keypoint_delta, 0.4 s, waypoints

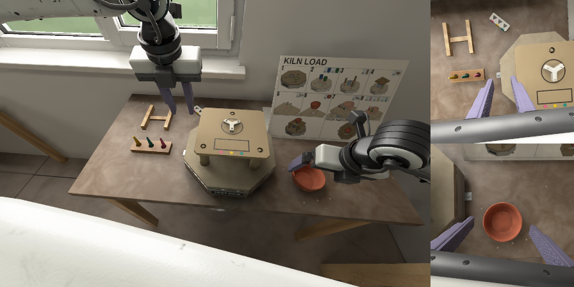R 302 443 223, 8 95 29, 97 0 -26, 124. L -92 297 346, 1 98 21, 100 0 -3, 38. Base. Camera 523, 0 80 60, 100 0 0

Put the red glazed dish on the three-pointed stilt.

R499509502501500500501499502 L389493510496495522496495516 B500500500
